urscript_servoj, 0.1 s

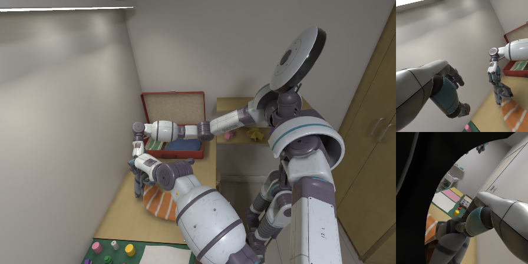R joints 60 14 -26 57 86 -93 -76, 780 -50 245, -4 34 -94, -13 93 34, 0, tips 28 53 153, 24 74 157, 6 64 151. L joints 63 75 -47 128 63 -43 29, 614 237 497, 40 -24 -88, -76 45 -47, 56, tips 21 -20 153, 30 -96 155, 6 -97 154. Torso joints 569. Base. Camera 326 744 1056, 9 -82 -56, -100 -8 -6
servoj([1.0386, 0.2430, -0.4470, 0.9943, 1.4960, -1.6200, -1.3291]) # right
rq_move(255) # right
set_thumb([0.028, 0.053, 0.153]) # right
set_index([0.024, 0.074, 0.157]) # right
set_middle([0.006, 0.064, 0.151]) # right
servoj([1.1032, 1.3015, -0.8233, 2.2315, 1.1024, -0.7474, 0.5025]) # left
rq_move(134) # left
set_thumb([0.021, -0.020, 0.153]) # left
set_index([0.030, -0.096, 0.155]) # left
set_middle([0.006, -0.097, 0.154]) # left
set_torso([0.569])
set_base([0.000, 0.000, 0.0000])

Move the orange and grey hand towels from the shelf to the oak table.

servoj([0.9767, 0.2661, -0.4378, 1.0846, 1.4925, -1.6005, -1.2922]) # right
set_thumb([0.025, 0.079, 0.142]) # right
set_index([0.029, 0.044, 0.147]) # right
servoj([1.1030, 1.3016, -0.8234, 2.2318, 1.1016, -0.7480, 0.5030]) # left
rq_move(135) # left
set_middle([0.005, -0.097, 0.154]) # left
set_base([0.000, 0.000, -0.0001])
